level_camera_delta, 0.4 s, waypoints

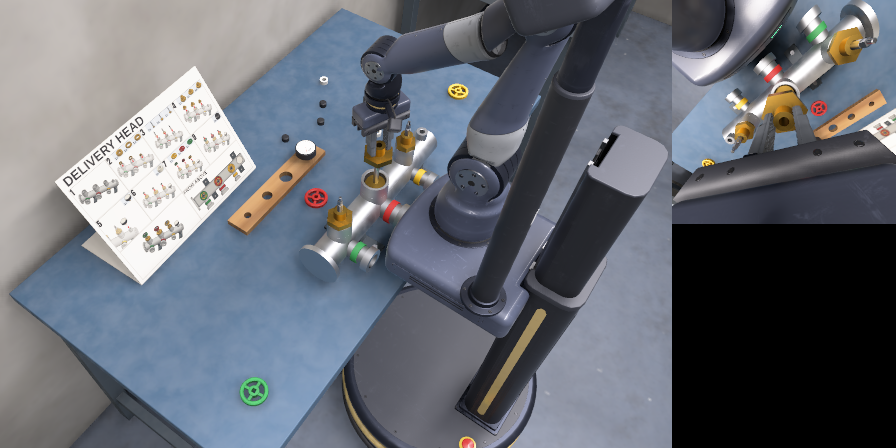R 108 973 902, 3 100 -4, -86 1 -51, 28. Base. Camera 2026, 1 81 58, 100 -2 0

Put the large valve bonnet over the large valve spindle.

R500509500500500500472 B500500500
